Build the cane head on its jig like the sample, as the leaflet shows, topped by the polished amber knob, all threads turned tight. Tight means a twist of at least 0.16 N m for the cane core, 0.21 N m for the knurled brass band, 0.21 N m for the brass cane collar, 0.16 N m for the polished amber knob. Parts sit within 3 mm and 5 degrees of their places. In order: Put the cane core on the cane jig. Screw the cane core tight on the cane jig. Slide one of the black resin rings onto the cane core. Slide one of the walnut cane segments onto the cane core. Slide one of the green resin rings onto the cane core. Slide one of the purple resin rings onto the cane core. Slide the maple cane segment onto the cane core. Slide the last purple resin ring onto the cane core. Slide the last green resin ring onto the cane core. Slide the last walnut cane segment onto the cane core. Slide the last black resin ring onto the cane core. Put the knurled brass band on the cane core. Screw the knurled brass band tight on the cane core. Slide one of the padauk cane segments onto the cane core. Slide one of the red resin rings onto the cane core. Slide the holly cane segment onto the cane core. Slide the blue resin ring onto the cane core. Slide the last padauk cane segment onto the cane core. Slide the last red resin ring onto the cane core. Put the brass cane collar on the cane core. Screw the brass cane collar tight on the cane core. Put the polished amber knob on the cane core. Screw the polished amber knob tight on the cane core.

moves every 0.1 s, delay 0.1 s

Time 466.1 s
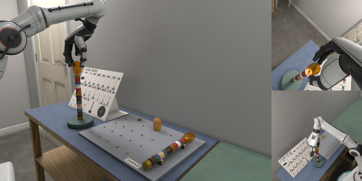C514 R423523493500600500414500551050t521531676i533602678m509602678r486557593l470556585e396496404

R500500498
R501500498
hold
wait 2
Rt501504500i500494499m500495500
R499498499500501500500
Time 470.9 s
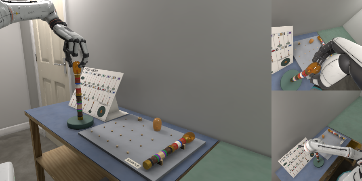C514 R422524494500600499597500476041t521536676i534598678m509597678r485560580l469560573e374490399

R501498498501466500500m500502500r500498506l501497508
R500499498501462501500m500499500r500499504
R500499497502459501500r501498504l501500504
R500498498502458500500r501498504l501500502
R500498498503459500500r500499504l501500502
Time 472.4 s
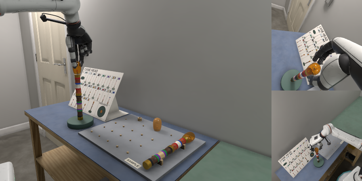C514 R423524494501600500490500600049t521531676i534601678m509602678r486557594l469555585e375485378

R501499499500467502500
R500499499499466502500
R500499498499466501500
R500500499499468501500
R500499499499474502500
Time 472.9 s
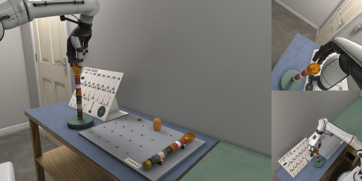C514 R423524493501600501433500574049t521531676i534601678m509602678r486557594l469555585e388490394

R500500499498482502500
R499500498498491501500
R499499499499497501500
hold
hold
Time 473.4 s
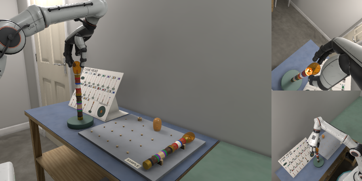C514 R423524494500600501414500551049t521531676i534601678m509602678r486557594l469555585e395495404

R499500497t500502500i500496499m500498500
Rt500504500i500494499m500496500
R500499497i500494500m500496500
R500499498500501500500t500504500m500496500
R500499498500502500500i500496500m500496500
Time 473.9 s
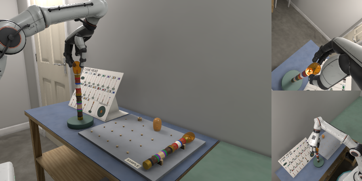C514 R423524493500600500414500551042t521534676i534596678m509598678r486557594l469555585e395495404

R500499498500504500500t500503500i500495500m500496500
R500498499500509500500t500503500i500495500m500495500
R500499499500515499500t500503500i499500500m500501500
R500499498500524499500t500499500i499498500m500499500
R500499499501532499500t500503499i499496499m500498499r500500499l501500499
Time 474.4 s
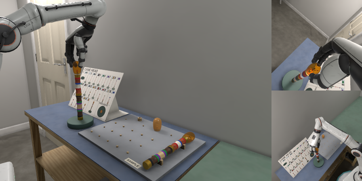C514 R423524493500600499422500563035t522538676i534592678m509594678r486557594l469555585e393493400

R500499499501535499500t501507498i499493498m500494498r500500496l501501496
R500499499502535498500t501511498i499493498m500494498
R500499498502534498500r500500496l501501496
R500499498502534498500r500500496l501501496
R500499498501532498500r500500496
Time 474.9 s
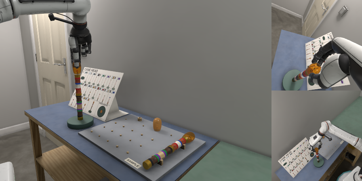C514 R423524493499600498475501597033t521538676i534591678m509593677r486557590l470556581e378486383

R500499498501531498500r500501496l500501497
R500499498501529498500r499501496l500501497
R500499498501529498500
R500499498500529498500r499501496l500501497
R500499498500530498500
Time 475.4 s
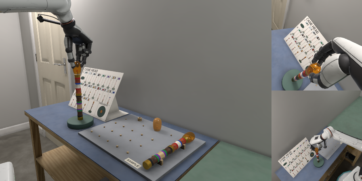C514 R423524493499600499533501594032t521539676i534591678m509593678r486557583l470558575e370485372

R500499498500532499500r500502498l500501497
R499499498500534499500
R499499499499539498500r500502499
R499499499499542499500
R499499499499542499500i499493498r499502499
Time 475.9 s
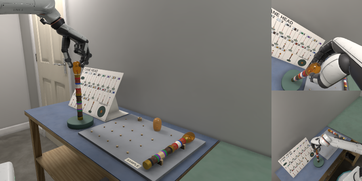C514 R423524493499600501584500554032t521539676i534592678m509594678r486559580l469559572e370485374

R499499499498541499500
R499499499498538500500
R500499499498535500500
R499498499498527500500
R499499500498519501500
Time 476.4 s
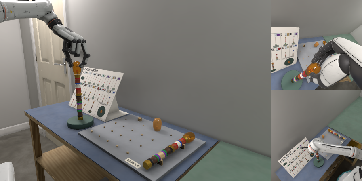C514 R423524493501600502598500482033t522539676i534592678m509594678r485561580l469559572e373488395

R499499499498509501500
hold
hold
Rt501506499i499495499m500496499
Rt500502500i500498500m500499500
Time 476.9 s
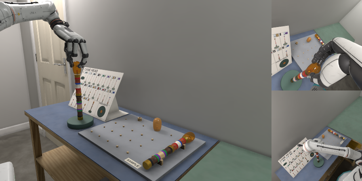C514 R423524493500600500594500465032t521539676i534592678m509594678r485561580l469559572e374491403

R499499498500499500500t500499500i500501500m500501500
R499499498500498500500t500499500i500501500m500501500
R499499499500496500500t500498500i500502500m500502500
R500499499500494500500t500497500i500502500m500502500
R500499498500488501500t500494500i499507499m500506499r500499502l500499502
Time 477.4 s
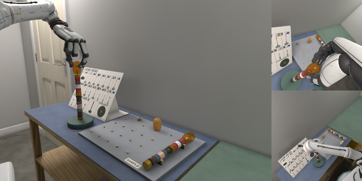C514 R422524494500600499595499469037t521538676i535595679m509597678r485561580l469559572e374490402

R500499498500481501500i499508499m500506499r500500505
R500499498501473500500t500496500i499506500m500504500r500498505l500499506
R500499498501467500500i500502500r501495506l501497509
R500498498502462500500r501496506
R500499498502459501500i500499500r500498505l501500504
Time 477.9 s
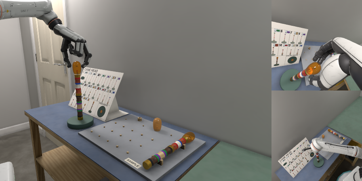C514 R423524493500600498598501517049t521532676i534602678m509602678r486557587l469556580e373486388

R500499497502458501500r500500503l501500503
R501498498503460500500r500500503
R501498498503463500500
R501498498502467500500r500501502
R501499498502470501500r500501502
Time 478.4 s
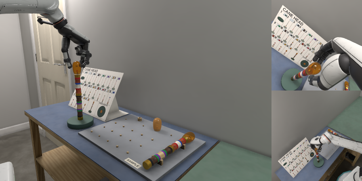C514 R423524493500600498559502580049t521531676i534602678m509602678r486556592l470556584e370485372

R501499499502471501500
R502499499502471501500
R502499499501472501500
R501499499501472501500
R501499499501470502500
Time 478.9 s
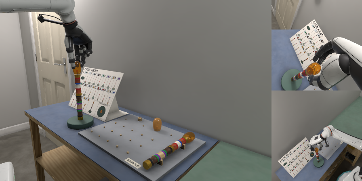C514 R423524493501600499508501600049t521531676i534602678m509602678r486557594l470556584e372485374

R502499499500469502500
R502500499500468501500
R501500499500467501500
R500499498500466502500
R500499498499467502500
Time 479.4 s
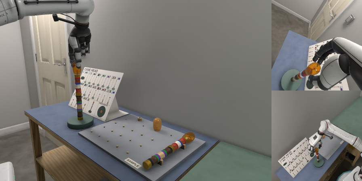C514 R424524493501600501448500586049t521531676i534602678m509602678r486557594l470556584e382487387

R500499498499467502500
R500500499499473502500
R500500499498482501500
R500500499498491501500
hold
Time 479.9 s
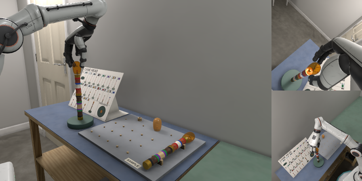C514 R424524493501600501415500552049t521531676i534602678m509602678r486557594l470556584e394494402

hold
hold
R499498498t500502500i500497500m500497500
Rt500504500i500495500m500494500
R499498498500501500500t500504500i500495500
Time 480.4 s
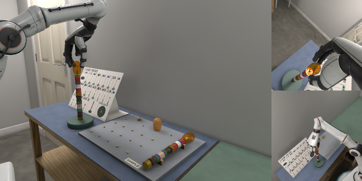C514 R423524493500600500414500551047t521532676i534600678m509601678r486557594l470556584e396496404

Rt500504500i500495500m500494500
R500499498500502500500t500503500i500495500m500494500
R500499499500504500500t500503500i500495500m500498500
R500499499500509499500t500504500i500495500m500500499
R500499498500515499500t500501500i500499500m499497499
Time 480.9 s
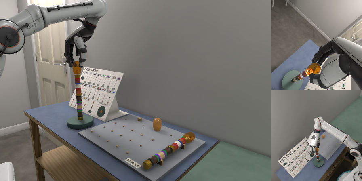C514 R423524493500600499417500556036t521537677i534593678m509595679r486557594l470556584e395495403

R500499498501524499500t501504499i499497499m499495499r499500498l500500499
R501500499501532499500t502509498i499496498m499493498r500500496l501500496
R500500499501535499500t502510498i499494498m500494498r500500496
R500500499502535499500t501511498m500493498r500500496l501501496
R500499498502534498500i499494499m500494499r500500496l501501496
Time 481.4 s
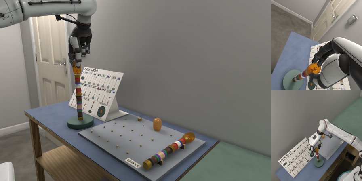C514 R423524494499600498457501590033t521538676i534592678m509592678r486557590l470556581e384488390

R500499498501534498500r500500496
R500500498501532498500r500501496l500501497
R500500498501530498500r500501496l500501497
R499500498501530498500
R499500498501530498500r499501497l500501497
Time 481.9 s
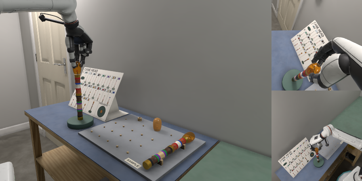C514 R423524493499600499517501599033t521538676i534592678m509592678r487557584l470558575e373485375

R499500498500530498500
R500500498500529499500m500494498r499502498l500501498
R499500498500532499500
R499500498499535499500
R499500498499538499500r500502498
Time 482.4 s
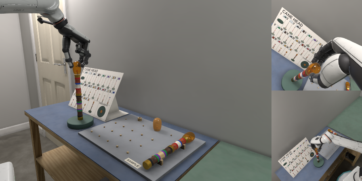C514 R423524493499600500570500572033t521539676i534592678m509593679r486559581l469559573e370485371

R499500499499542499500
R499500499499543499500
R499499499498542499500
R499499499498539500500
R499499499498534500500
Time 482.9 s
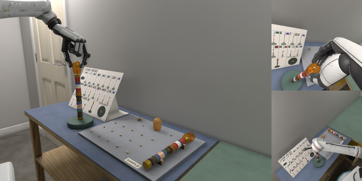C514 R423524493500600501600500501033t522539676i534593678m509593679r486561579l469559572e372486385

R499499499498527500500
R499499499498519501500
R499499499498510501500
hold
Rt500508498m500494498
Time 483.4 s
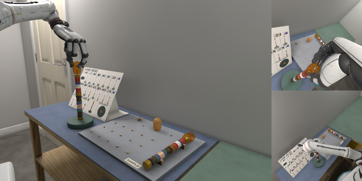C514 R423524493500600500593500464033t521539676i534593678m509593679r486561579l469559572e374491402

Rt500509498
Rt500507498i499494498m500495498
Rt500502499i500498499m500498499
Rt500499500i500501500m500501500
R498499498500499500500t500499500i500501500m500501500
R499499498500498500500t500498500i500502500m500502500
R499499499500496500500t500497500i500502500m500502500
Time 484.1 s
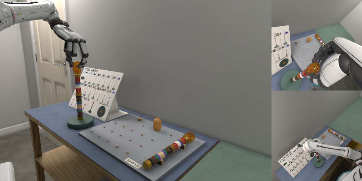C514 R422524493500600499594500466036t521538676i535595678m509595679r486561579l469559572e374491403

R500499499501494500500t500494500i499506500m500506499r500499502l500499502
R500499498501488500500i499508500m500508499r500496504
R500499498500481500500r500497509l501497507
R500499498500473500500i500502500m500502500r500499506l501498505
R501499498501467500500i500499500m500499500r500500504l501497505
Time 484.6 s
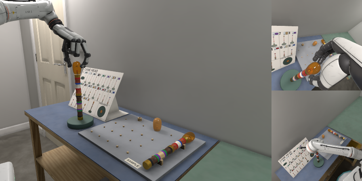C514 R422524493500600498599500489050t521532676i534603678m509604678r486557586l469557577e373488396

R501498497502461501500r500500503l501498504
R500499497502459501500m500499500
R500499498502458500500r500500503
R500498499502459500500r500500503l500501502
R501498498503464501500r500500503
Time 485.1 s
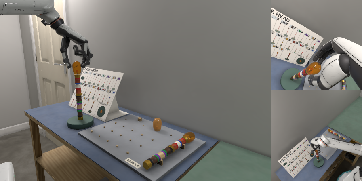C514 R422524493500600497579502561049t521531676i534602678m509602678r486557591l470554582e371485376

R502498498503468501500l500501502
R502499498502470500500
R501499499502471500500r500500501
R501499499502471501500
R502499499501471501500
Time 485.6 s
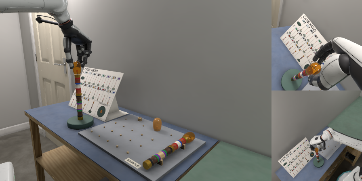C514 R423524493501600499529501596049t521531676i534602678m509602678r486557594l470555584e370485372

R502499499501472501500
R501499499501471502500
R501499499500469502500
R501500500500468501500
R501500499500467501500
